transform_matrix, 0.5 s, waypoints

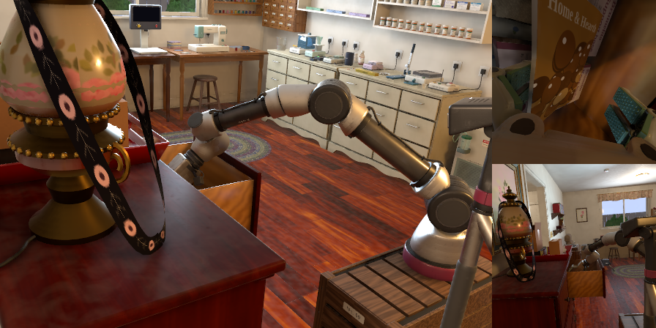R 822 527 948, 9 71 -69, 0 70 72, 112. Camera -382 1047 1579, 76 -53 -36, -55 -83 6
matrix: -0.996 0.000 0.089 0.822 0.064 0.697 0.715 0.527 -0.062 0.718 -0.694 0.948; gripper: 0.112

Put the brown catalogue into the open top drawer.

matrix: -0.996 -0.002 0.088 0.822 0.051 0.808 0.587 0.506 -0.072 0.589 -0.805 0.918
